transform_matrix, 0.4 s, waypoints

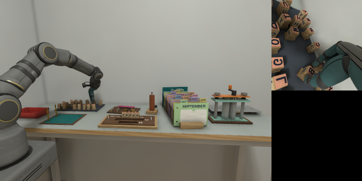R 613 -62 48, 0 0 -100, 79 61 0, 13, tips 13 21 105, 13 57 106, 5 36 62. Base. Camera -308 -474 292, 98 12 -18, 12 -99 -2
matrix: -0.607 0.795 0.000 0.613 0.795 0.607 -0.002 -0.062 -0.001 -0.001 -1.000 0.048; gripper: 0.013; thumb: 0.013 0.021 0.105; index: 0.013 0.057 0.106; middle: 0.005 0.036 0.062
base: 0.000 0.000 0.000

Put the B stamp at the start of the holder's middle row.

matrix: -0.607 0.795 0.001 0.613 0.795 0.607 -0.003 -0.062 -0.003 -0.001 -1.000 0.039; index: 0.013 0.057 0.105
